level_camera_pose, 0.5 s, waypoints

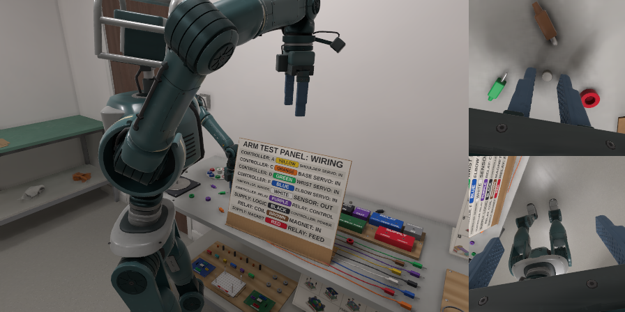R 140 145 683, 0 100 0, 4 0 -100, 110. L -3 677 1219, 1 100 0, 53 0 -85, 27. Base. Camera 701, 0 37 93, 100 0 0
R535536421500600500504500400110 L499669555501600500553500415027 B500500500

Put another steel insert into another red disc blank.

L500671555501600500553499415000
